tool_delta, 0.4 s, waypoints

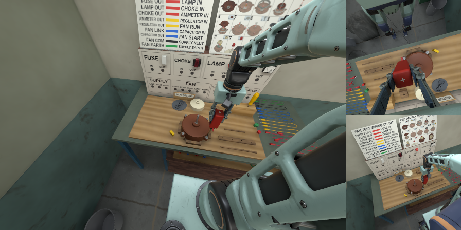R 214 443 340, 1 100 -1, -98 1 17, 41. Base. Camera 722, 0 78 63, 100 0 0

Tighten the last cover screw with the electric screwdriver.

R503503509500500500490 B500500500
